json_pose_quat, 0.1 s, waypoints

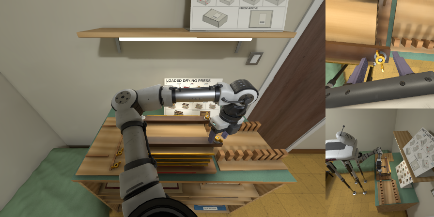R 556 -235 211, 1 1 -100, 32 -95 -1, 60. Base. Head 0 39. Camera 256 0 613, 78 0 -63, 0 -100 0
{"arm": {"position": [0.556, -0.235, 0.211], "rotation": [0.006, -0.987, -0.160, -0.008], "gripper": 0.060}, "base": [0.000, 0.000, 0.000], "head": [0.000, 0.680]}

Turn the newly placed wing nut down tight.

{"arm": {"position": [0.516, -0.215, 0.211], "rotation": [0.006, -0.974, -0.226, -0.007]}, "head": [0.011, 0.684]}
